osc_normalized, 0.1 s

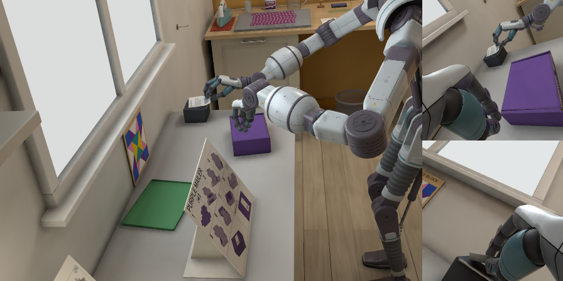R 851 -250 926, 78 27 -57, 54 19 82, 0, tips 22 52 151, 29 72 153, 6 74 153. L 635 202 994, 9 -11 -99, -63 76 -14, 0, tips 21 -49 153, 30 -64 155, 6 -63 154. Base. Camera 397 1988 1941, 18 -86 -48, -98 -15 -11

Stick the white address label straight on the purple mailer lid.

[-0.004, -0.007, 0.066, 0.000, 0.000, 0.000, 1.00, 0.000, 0.007, 0.001, 0.000, 0.000, 0.000, 0.000, 0.000, 0.000, 0.000, 0.000, 0.000, 0.000, 0.000, 0.000, 1.00, 0.000, 0.000, 0.000, 0.000, 0.000, 0.000, 0.000, 0.000, 0.000, 0.000, 0.000, 0.000]
